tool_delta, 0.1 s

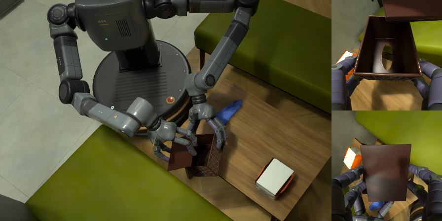R -152 1388 639, 42 88 -22, -90 44 3, 101, tips 22 -61 176, 22 60 176, -22 60 176, -22 -61 176. L -46 1485 707, 11 60 -79, -88 42 20, 101, tips 22 61 176, 22 -58 176, -22 -58 176, -22 61 175. Camera 2077, -13 85 51, 99 15 0

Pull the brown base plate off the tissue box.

R485503506499502491486t500530497i500456493m500457493r500546493 L487491497499499495485t500458494i500562482m500563482r500433482
